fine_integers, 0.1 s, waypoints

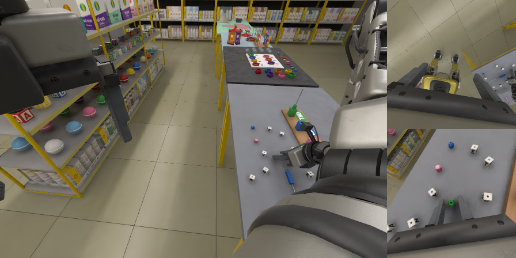R 218 -570 16, 63 -15 -77, -22 -97 0, 31. L 278 -22 369, 0 0 -100, 0 -100 0, 110. Base. Camera 106 -53 501, 59 -48 -65, -63 -78 0
21752,-57036,1567,28620,-3226,10408,3068,27836,-2210,36850,31410,22,-5,11000,0,0,0

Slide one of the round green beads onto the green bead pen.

21783,-57053,1572,28579,-3289,10451,0,27887,-2190,36806,31412,22,-6,11000,-6,13,-4
